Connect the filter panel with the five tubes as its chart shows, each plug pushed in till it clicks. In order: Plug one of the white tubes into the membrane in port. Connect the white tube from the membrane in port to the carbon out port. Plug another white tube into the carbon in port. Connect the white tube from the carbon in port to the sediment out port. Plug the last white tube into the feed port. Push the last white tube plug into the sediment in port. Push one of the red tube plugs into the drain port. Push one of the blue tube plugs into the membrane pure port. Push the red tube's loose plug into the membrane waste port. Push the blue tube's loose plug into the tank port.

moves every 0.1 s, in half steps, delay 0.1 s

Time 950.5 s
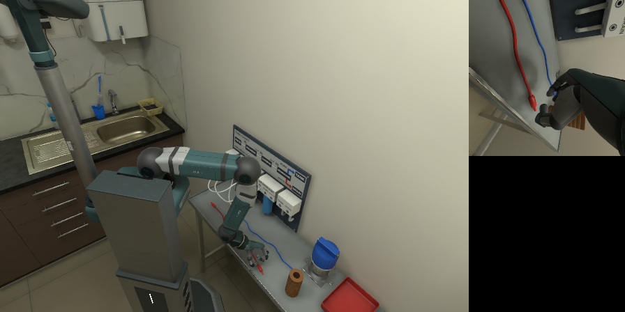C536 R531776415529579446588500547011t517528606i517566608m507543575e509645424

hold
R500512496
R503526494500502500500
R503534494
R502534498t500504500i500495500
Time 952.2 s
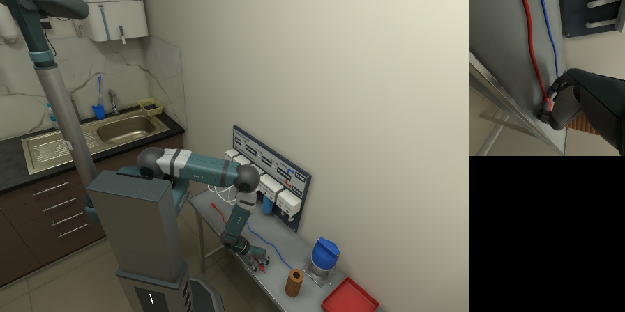C536 R534785415529579446588500547002t517534605i518558607m507543570e509654424

R498460502498498502500m500500497
R501438510492490503500t501506497i501493497m500500497
R504424521485480506500t500503498i501496498m500500497
R504426533477468511500t500504498m500500497
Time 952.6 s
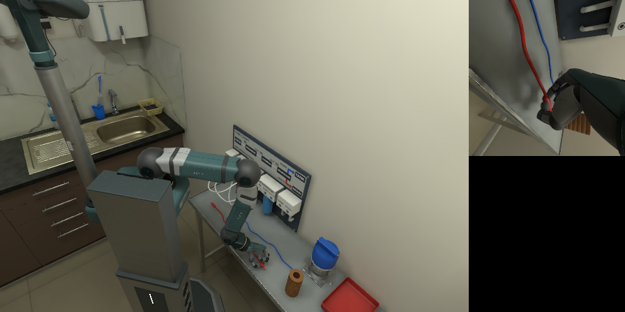C536 R534775417531577444585504552002t518534606i518558607m507543566e509641426

R503434539470460513500
R503438543468458512500t500505497i501494497m500501498
R505440543470458513500t500503498i501496498
R507442545470456513500t500504498i501495498m500501499
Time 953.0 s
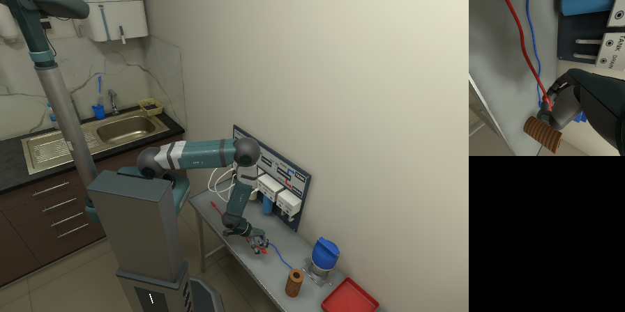C536 R535760425542567439565524572002t518534606i519558607m507544564e507625435

R509440547470456513500t500503498m500501499
R512436554472456513500t500504498
R517436560474454513500t500505497i501494497
R521440561474454513500t500506497i501493496
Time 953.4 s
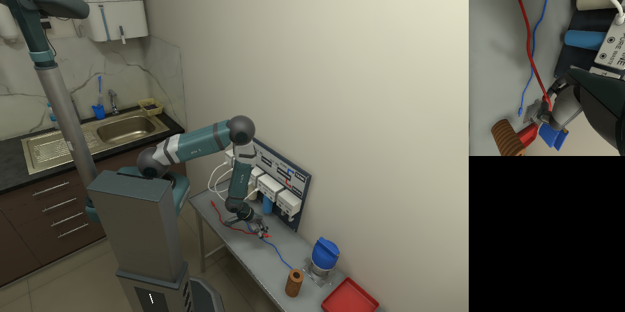C536 R538746436557559442535546581003t518534606i519558608m507545563e500609445

R522448555474456513500t500507497i501492496
R519464543474456513500t500508496i501491496
R516476532472456513500t501509495i502490495
R516484522472456513500
